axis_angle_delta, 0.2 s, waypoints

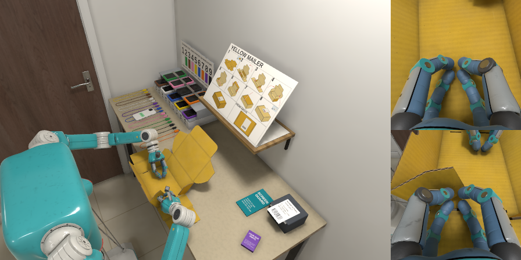R 421 -103 890, -1 87 -49, 72 -34 -61, 12, tips 0 -13 123, 13 0 123, 0 13 123, -13 0 123. L 476 40 869, -8 -71 -70, -76 -40 50, 11, tips 0 13 124, 12 0 123, 0 -11 123, -11 0 123. Base. Camera 178 -771 1900, 40 65 -65, 85 -52 0

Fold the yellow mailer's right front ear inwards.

right position: -0.1 -0.4 0.0; rotation: -0.49 0.32 -0.81 0.8; gripper: 1.3; thumb: 0.0 -0.1 0.1; index: 0.0 0.0 0.0; middle: 0.0 0.1 0.0; ring: 0.0 0.0 0.0
left position: 0.0 -0.2 -1.0; rotation: 0.79 0.23 -0.57 0.9; gripper: 2.3; thumb: 0.0 0.1 0.0; index: 0.0 0.0 0.0; middle: 0.0 -1.2 0.4; ring: -1.7 0.0 0.6
base: 0.0 0.0 0.1
